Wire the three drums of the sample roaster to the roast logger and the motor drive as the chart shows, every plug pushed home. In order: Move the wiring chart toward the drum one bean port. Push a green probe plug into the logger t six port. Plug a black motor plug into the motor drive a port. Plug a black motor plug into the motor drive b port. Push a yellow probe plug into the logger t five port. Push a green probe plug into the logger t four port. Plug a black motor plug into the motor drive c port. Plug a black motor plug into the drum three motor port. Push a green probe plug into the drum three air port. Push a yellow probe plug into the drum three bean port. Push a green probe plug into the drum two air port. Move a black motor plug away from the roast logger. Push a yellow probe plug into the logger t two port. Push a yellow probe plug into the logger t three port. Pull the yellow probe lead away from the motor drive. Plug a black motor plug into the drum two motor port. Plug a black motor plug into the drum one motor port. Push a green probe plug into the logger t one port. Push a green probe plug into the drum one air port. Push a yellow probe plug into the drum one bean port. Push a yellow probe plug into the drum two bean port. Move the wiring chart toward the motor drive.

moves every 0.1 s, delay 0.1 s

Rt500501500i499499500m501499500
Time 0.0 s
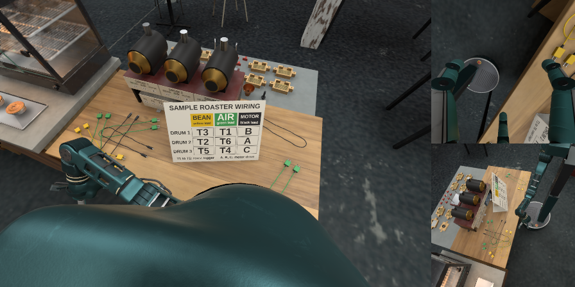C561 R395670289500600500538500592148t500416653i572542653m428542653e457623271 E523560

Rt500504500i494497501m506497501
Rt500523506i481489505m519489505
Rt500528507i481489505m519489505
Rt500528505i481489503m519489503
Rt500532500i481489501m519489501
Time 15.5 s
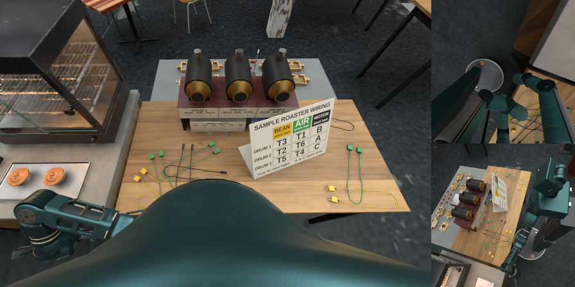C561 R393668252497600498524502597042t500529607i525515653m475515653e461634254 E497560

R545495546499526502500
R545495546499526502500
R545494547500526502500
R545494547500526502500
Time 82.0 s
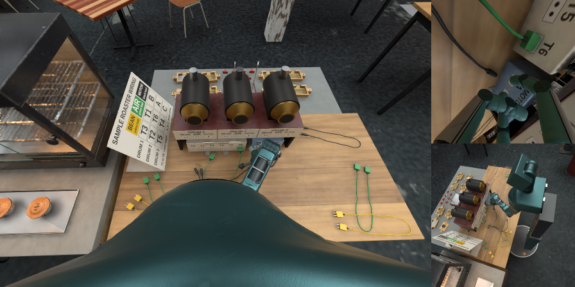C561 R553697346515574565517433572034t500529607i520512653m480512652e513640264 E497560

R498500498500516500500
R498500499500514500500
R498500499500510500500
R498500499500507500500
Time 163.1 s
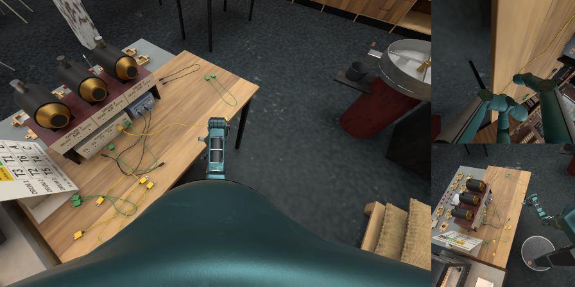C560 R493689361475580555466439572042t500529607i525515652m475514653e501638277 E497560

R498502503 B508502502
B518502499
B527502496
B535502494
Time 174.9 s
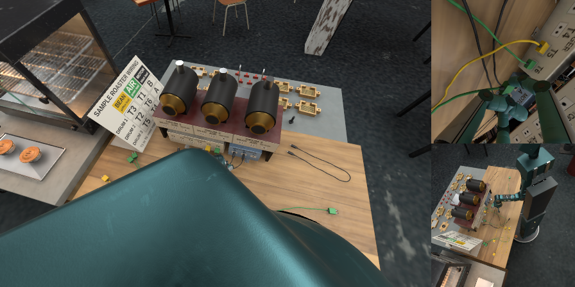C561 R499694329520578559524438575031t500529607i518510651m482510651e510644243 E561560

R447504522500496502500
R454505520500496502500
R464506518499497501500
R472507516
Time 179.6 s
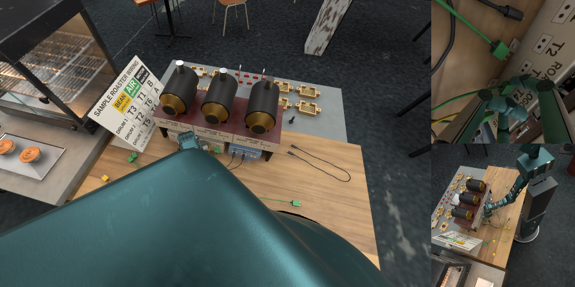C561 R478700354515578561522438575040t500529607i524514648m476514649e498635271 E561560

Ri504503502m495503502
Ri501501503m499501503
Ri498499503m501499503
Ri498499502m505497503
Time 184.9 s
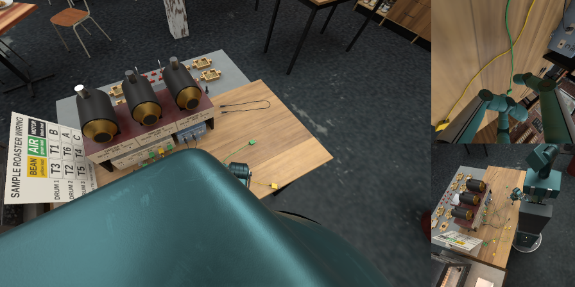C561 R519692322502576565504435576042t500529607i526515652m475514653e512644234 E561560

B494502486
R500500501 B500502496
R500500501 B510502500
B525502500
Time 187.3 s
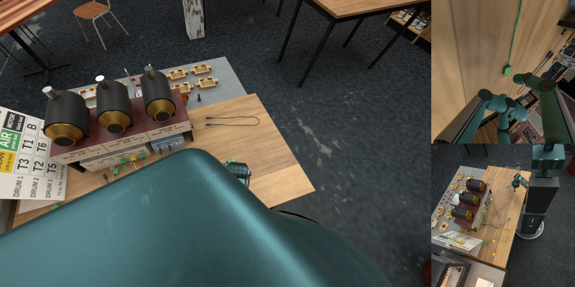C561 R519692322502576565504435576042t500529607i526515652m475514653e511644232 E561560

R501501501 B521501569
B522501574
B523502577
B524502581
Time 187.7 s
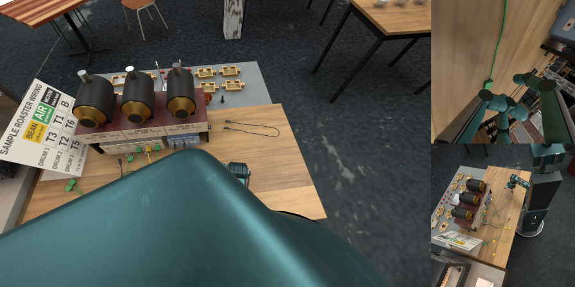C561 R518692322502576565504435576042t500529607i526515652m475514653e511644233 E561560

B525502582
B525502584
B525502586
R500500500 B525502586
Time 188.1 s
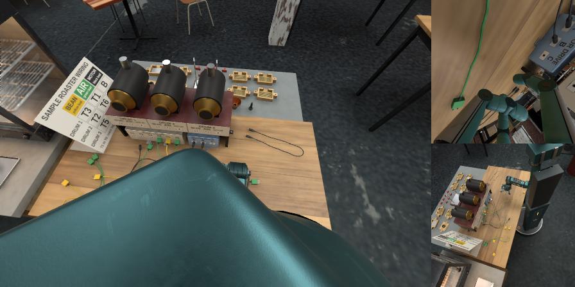C561 R518692322502576565504435576042t500529607i526515652m475514653e511644233 E561560

B526502586
R499500500500499500500 B526502586
B525502584
B524502581
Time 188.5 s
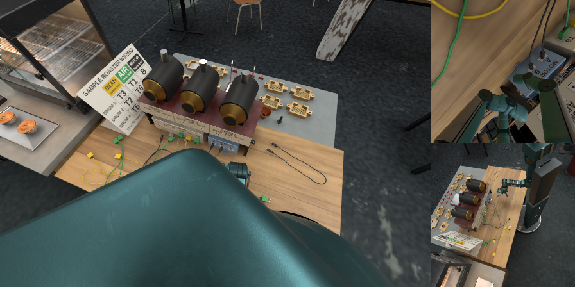C561 R518692322501576565503435576042t500529607i526515652m475514653e511644233 E561560

B523502579
B522502575
B521502571
B520502566
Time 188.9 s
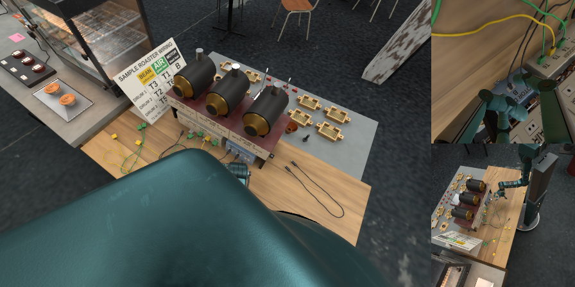C561 R518692322501576565503435576042t500529607i526515652m475514653e511644233 E561560

B518502561
B516502556
B514502550
B513502543
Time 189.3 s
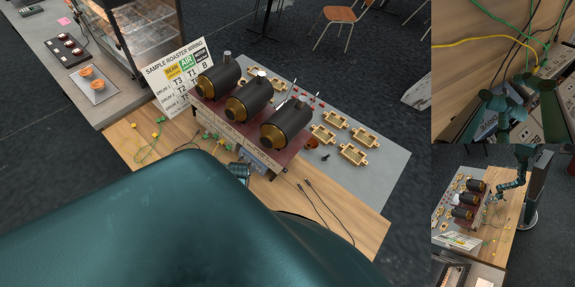C561 R518692322501576565504435576042t500529607i526515652m475514653e511644233 E561560

R500500500 B511502536
R501500500 B509502529
B506501523
B504501516
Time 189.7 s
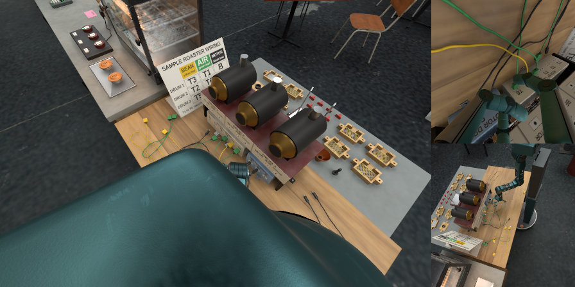C561 R519692322501576565503435576042t500529607i526515652m475514653e511644233 E561560

R500499499500501500500 B502501509
hold
hold
hold
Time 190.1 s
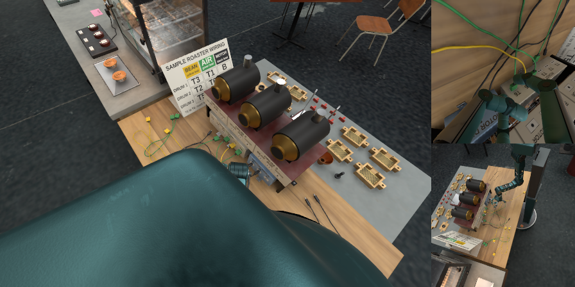C561 R519692322502576565504435576042t500529607i526515652m475514653e511644233 E561560

hold
hold
R506500495 B500500500
R512500489499499500500
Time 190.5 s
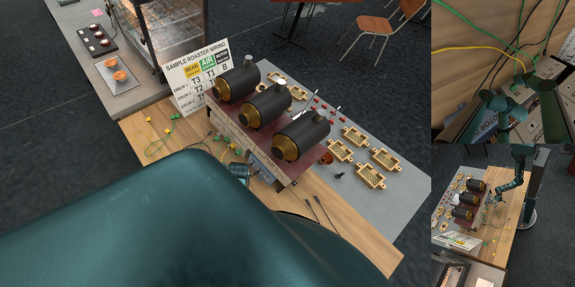C561 R520692321502576565504435576042t500529607i526515652m475514653e511644232 E561560

R519501483499498501500
R525501478498497501500
R531501473498497500500
R535501469498496500500
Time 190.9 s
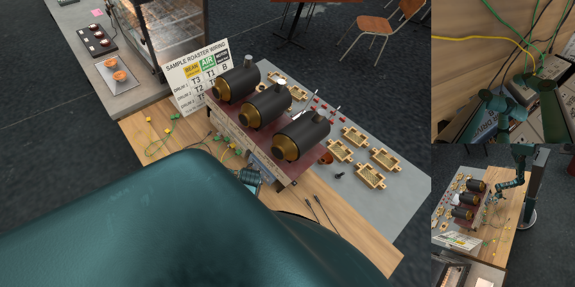C561 R530693313498578563502437578042t500529607i526515652m475514653e509644228 E561560

R537502467498496500500
R537502467498497500500
R536503467499497500500
R536503467500497500500
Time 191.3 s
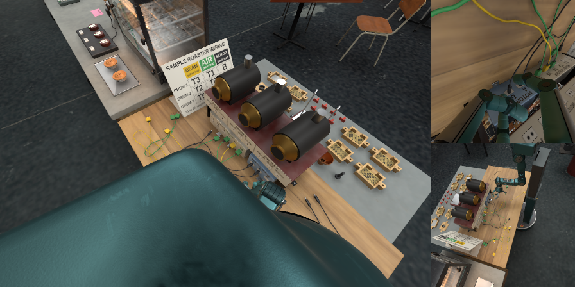C561 R547694297493579561497438579042t500529607i526515652m475514653e505644228 E561560

R537503469501497499500
R539503471502497499500
R547503477502496499500
R556503484502495498500
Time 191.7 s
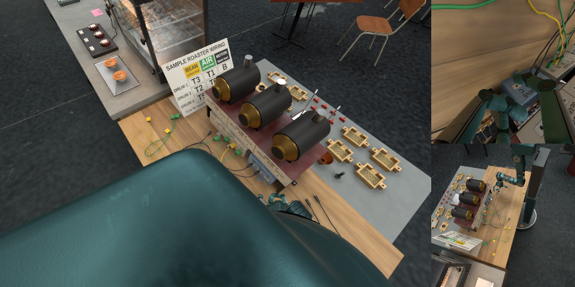C561 R562695287491577564494436576042t500529607i526515652m475514653e508644233 E561560

R562504492501494498500
R563504498501493499500
R558503501501493499500
R552502502500493499500
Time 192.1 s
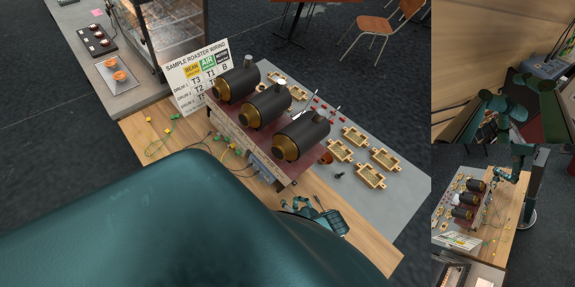C561 R586696284485575564485434573042t500529607i526515652m475514653e529642241 E561560

R543501502500495499500
R536501502500496499500
R527501502500497499500
R522501502500497499500
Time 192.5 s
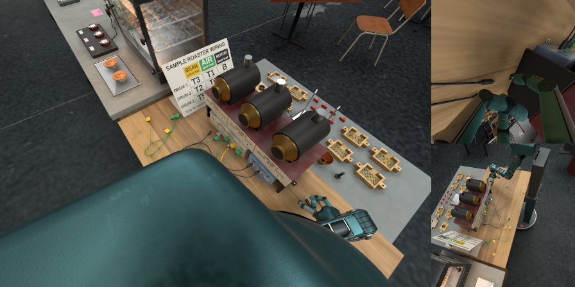C561 R602697285481575564480433572042t500529607i526515652m475514653e546636245 E561560

R515501501
R510500500500499499500
R506500500
hold
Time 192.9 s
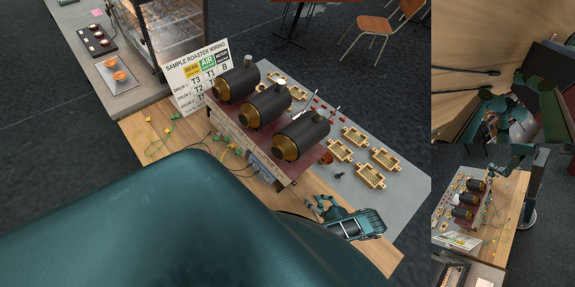C561 R607697286480575563477433571042t500529607i526515652m475514653e551634245 E561560

R502500500
hold
hold
hold
hold
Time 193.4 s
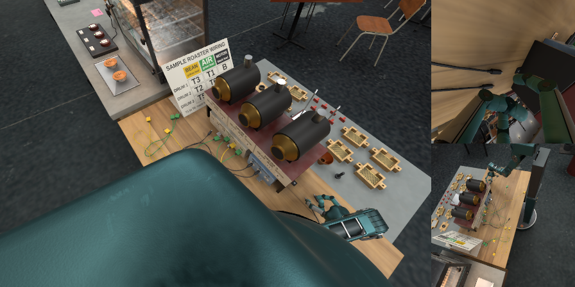C561 R608697286480575563477434571042t500529607i526515652m475514653e552634246 E561560

hold
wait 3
R500504500
R499509500501499500500
R499514500501498500500
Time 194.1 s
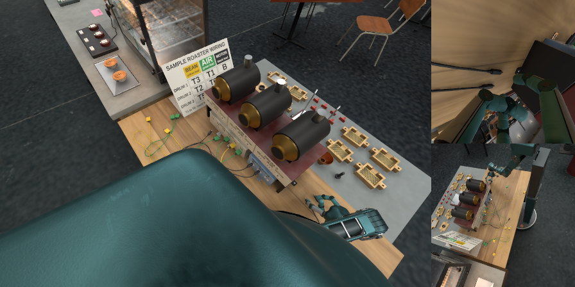C561 R608699286479574564477433571042t500529607i526515652m475514653e552633246 E561560

R500516499
R500517499
R500516500499499500500
R500513500
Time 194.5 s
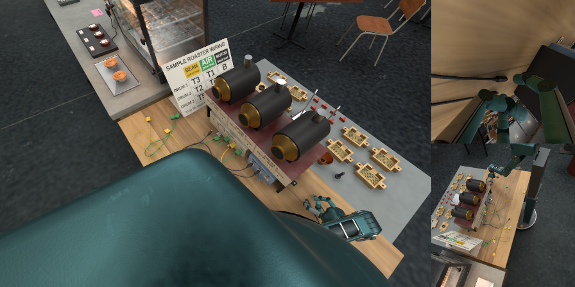C561 R607705285478574564476433570042t500529607i526515652m475514653e554632246 E561560

R500509500
R500506500
R500503500
hold
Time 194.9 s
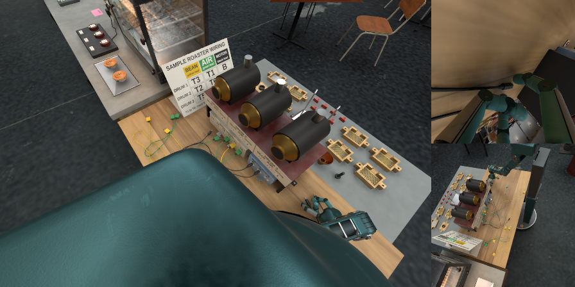C561 R607709285478574563475433570042t500529607i526515652m475514653e556631246 E561560

R500501500
hold
hold
hold
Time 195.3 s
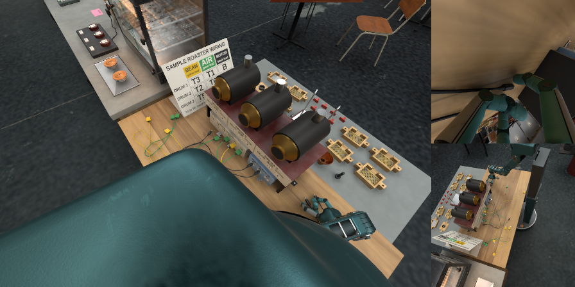C561 R607709285478575563476433570042t500529607i526515652m475514653e556631246 E561560

hold
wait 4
Ri492496502m508496502
Ri485491494m516491493
Ri483490493m517490493
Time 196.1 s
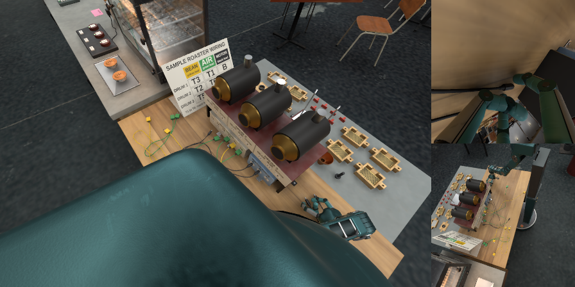C561 R607709286478575563475433570032t500529607i519511652m481511653e556631246 E561560

Ri484491491m516491491
Ri486492493m515491490
Ri485491490m515491489
hold
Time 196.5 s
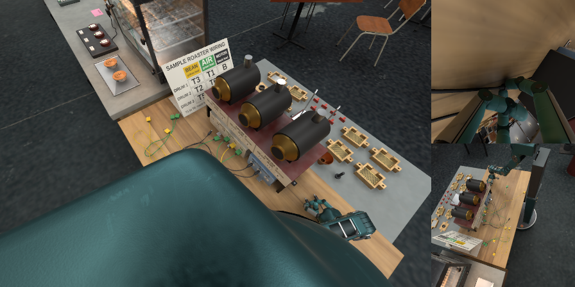C561 R608709286478575563475433570021t500529607i512507648m489506648e556631246 E561560

Rt500500498
Rt500500497
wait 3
Rt500500501i502501498m497501498
Rt500500502i508504499m492504499
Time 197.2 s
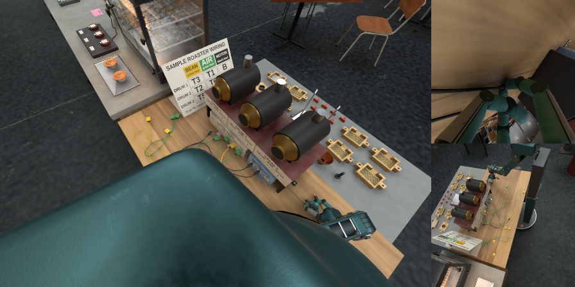C561 R607709285478575563475433570021t500529604i512507648m489507648e556631246 E561560

Rt500500502i508504498m492504498
Rt500500502i508505500m492505500
Ri500500503m500500503
Rt500500498i493496502m507496502
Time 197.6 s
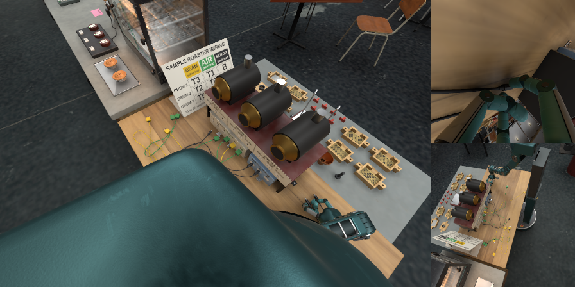C561 R607709285478575563476433570034t500529607i520512647m480511647e556631246 E561560

hold
Ri495497502m505497502
Ri499499503m501499503
Ri498499503m501499503
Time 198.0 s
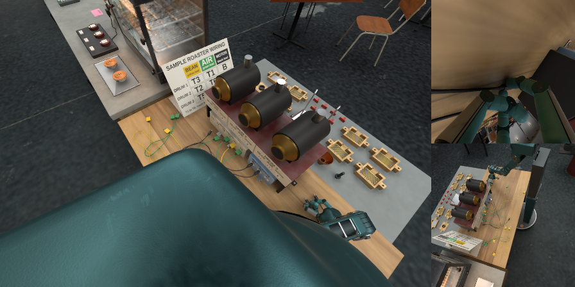C561 R608709286478575563475433570023t500529604i514508651m487507650e556631247 E561560

Rt500500501m501499502
Rt500500502i498499502m501500503
Ri499499502m499501503
Ri500500501m498501502
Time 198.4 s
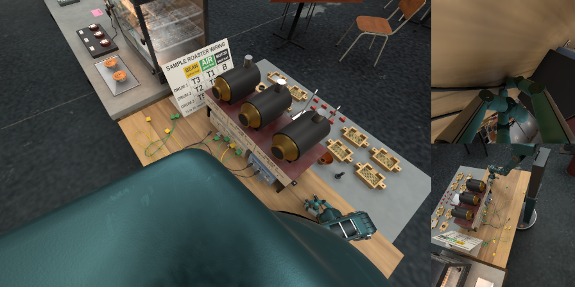C561 R608708286478574563475433570023t500529605i513508653m488507653e556631247 E561560

R499504501t500500501m496502501
Ri501501498m496503499
Rt500500499i503502498m494503499
Rt500500498i504502498m498501497
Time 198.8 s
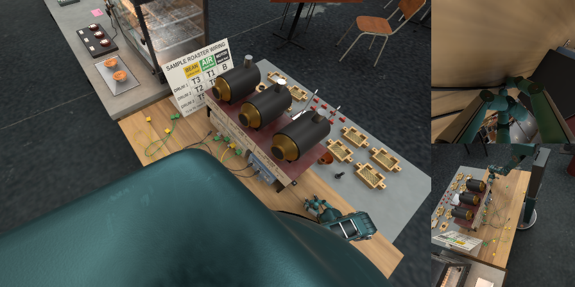C561 R608709286478574563475433570026t500529607i514508652m484509653e556631247 E561560

R499502500500500500500t500500499i503502499m501499499
Ri502501500m503498500
R499501500t500500501i500500502m504497501
Ri498499502m507496501
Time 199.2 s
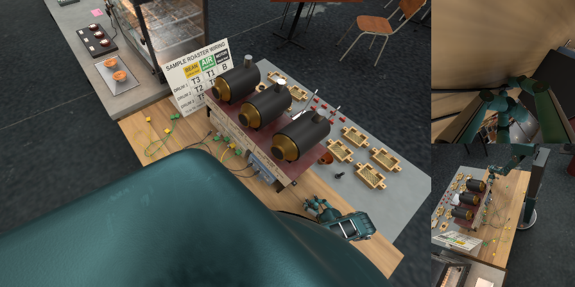C561 R608709286478574563475433570029t500529605i517510651m483510652e556631246 E561560

Rt500500501m509495500
R500501500500500500500i498499500m510494498
Rm509495496
Rm506497495
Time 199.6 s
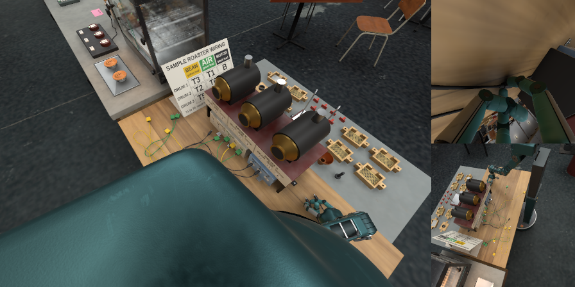C561 R609708286479574564475433569024t500530606i515509653m488507654e556631246 E561560

Rm500500497
R498502499i498499499m496503498
Ri497498499m494503499
R499502500499500501500
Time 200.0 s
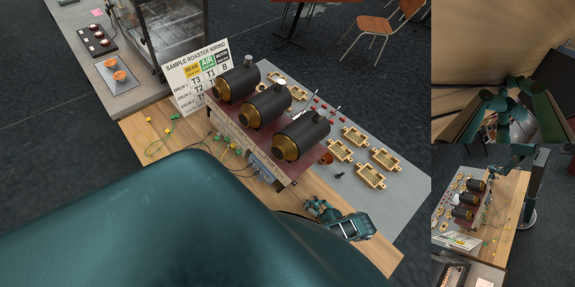C561 R608709286479574564475433570025t500529606i515508652m487508651e556631246 E561560

R498503499i496498498m499501501
R497504499499500501500m502499501
hold
Ri497499500
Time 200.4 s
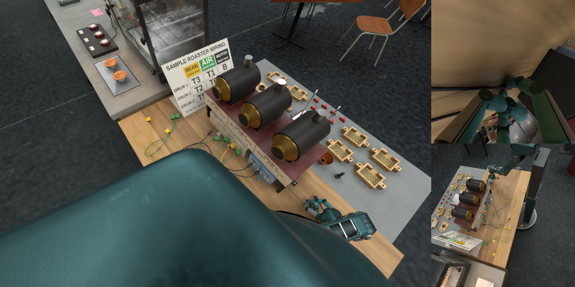C561 R608709286478574564476433570025t500530606i513507651m485509652e556631246 E561560

R499504498i499499501
Ri500500502m502499500
Ri499499501m515491492
Ri486492493m516491490
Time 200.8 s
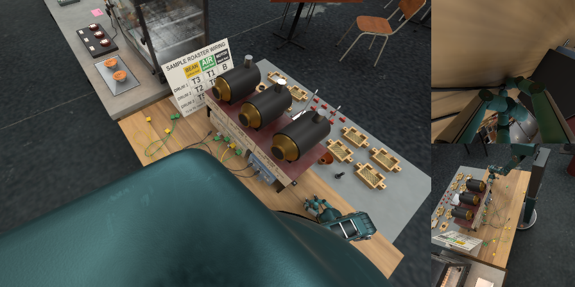C561 R608709286478574564476433570024t500529606i513508652m486508652e557631246 E561560

Ri484491490m516491490
Rm516491489
hold
hold
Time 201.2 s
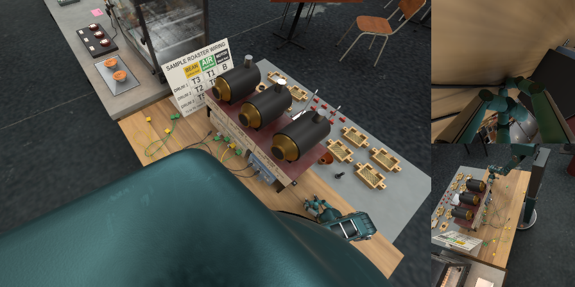C561 R608709286478574564476433570021t500529607i513507652m490506650e557631246 E561560

Rt500500498
hold
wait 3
Rt500500501i508504499m492504499
hold
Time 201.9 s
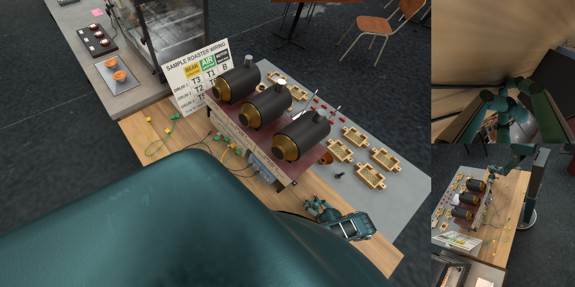C561 R608709286478574564476433570021t500530605i513507652m490506650e556631246 E561560

Rt500500502i508504499m492504499
Ri509505499m492504498
Ri511507501m492505498
Rt500500498i508504503m491505501
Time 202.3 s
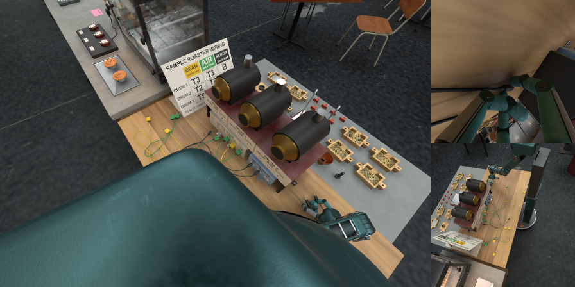C561 R607710285478574563476433570037t500529607i524514650m480512647e556631246 E561560

Rt500499497i499500503m497502504
Ri494497502m504498503
Rm505497502
Ri492496499m503498502
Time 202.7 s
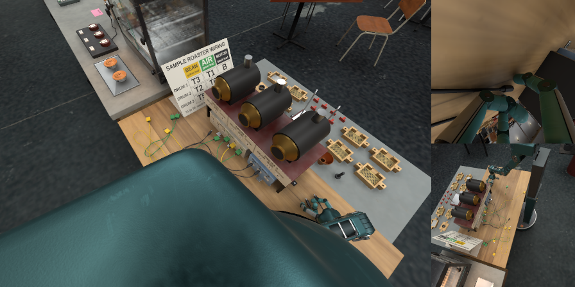C561 R607710285477574563476433570038t500529604i525514653m479512650e556631246 E561560

Rt500501501i489494498
Rt500501502i487492497m500500503
Ri486492495
R501502500499503500500t500500502i487492494
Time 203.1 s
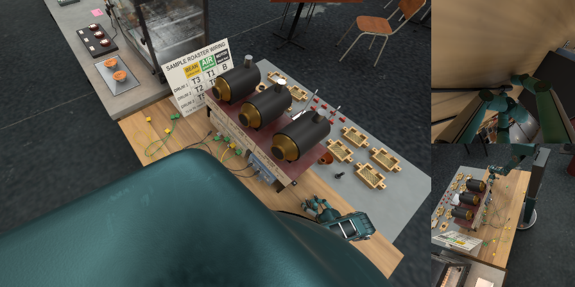C561 R607709285477574563476433570034t500530605i519511653m479512653e556631247 E561560

R501502499499505500500i489494494m501500500
R501502498500505499500i496498496m501500498
Ri504503500m501499497
R500502499500502500500i513508504m500500497
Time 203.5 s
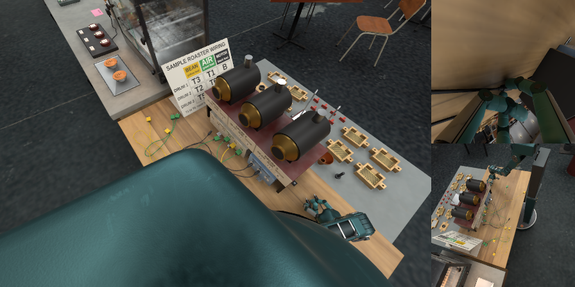C561 R607709285481574564480433571028t500529607i512507648m480512652e554633246 E561560

Ri517510506
Ri517510506m499501501
hold
Ri497498500m500500503
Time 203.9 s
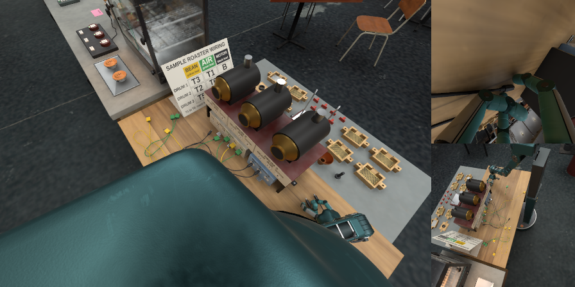C561 R607709285482574564481433572042t500529607i531518655m480512651e554633246 E561560

R500500500i491495498m500500503
Ri491495498m500500503
Ri494497499
R500501501i497498499m498501501
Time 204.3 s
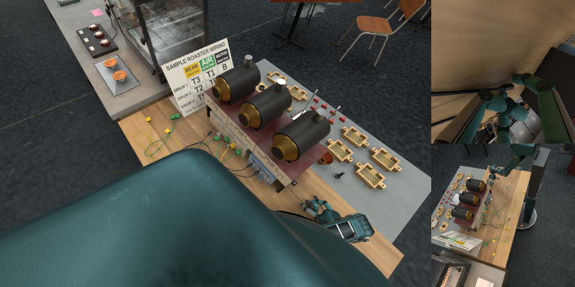C561 R607709285482574565481433572036t500529607i523513653m481511653e554633246 E561560

R500501501m497502500
Rm496502498
Rm495503498
Rm496502498
